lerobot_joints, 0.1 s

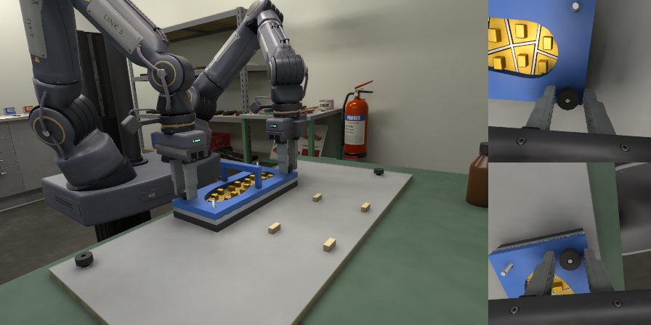R joints -31 27 -15 119 -19 43 128, 376 -123 67, 0 0 -100, -99 13 0, 33. L joints 7 38 29 101 -44 59 -136, 459 128 65, 0 0 -100, 1 100 0, 33. Torso joints 431. Base. Camera 831 -477 266, -62 74 -25, 77 63 -6
{"right_j1.pos": -30.6, "right_j2.pos": 26.7, "right_j3.pos": -15.3, "right_j4.pos": 118.6, "right_j5.pos": -18.7, "right_j6.pos": 42.6, "right_j7.pos": 128.4, "right_grip.pos": 30, "left_j1.pos": 7.5, "left_j2.pos": 38.4, "left_j3.pos": 28.6, "left_j4.pos": 101.4, "left_j5.pos": -43.6, "left_j6.pos": 59.0, "left_j7.pos": -135.7, "left_grip.pos": 30, "t1.pos": 431.2, "forward.pos": 0.0, "left.pos": 0.0, "turn_left.pos": 0.0}

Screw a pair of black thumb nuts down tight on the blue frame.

{"right_j1.pos": -23.6, "right_j2.pos": 26.2, "right_j3.pos": -7.0, "right_j4.pos": 118.8, "right_j5.pos": -23.8, "right_j6.pos": 43.6, "right_j7.pos": 101.4, "right_grip.pos": 30, "left_j1.pos": 2.3, "left_j2.pos": 37.1, "left_j3.pos": 21.7, "left_j4.pos": 101.7, "left_j5.pos": -40.0, "left_j6.pos": 56.6, "left_j7.pos": -106.6, "left_grip.pos": 30, "t1.pos": 431.8, "forward.pos": 0.0, "left.pos": 0.0, "turn_left.pos": 0.0}
